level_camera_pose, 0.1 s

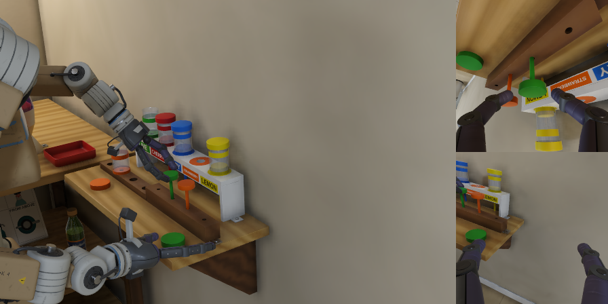R -121 628 1145, 63 21 75, 78 -16 -61, 126, tips 0 -74 146, 0 74 147. L -171 628 1497, 64 76 -12, 19 0 98, 53, tips 0 35 146, 0 -35 146. Base. Camera 741, -2 36 93, 100 4 0
R470657536563521575578484439126t500500500i500500500 L457657624564576488519500598053t500500500i500500500 B500500500

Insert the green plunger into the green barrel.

L457658624564576488519500598053t500499500
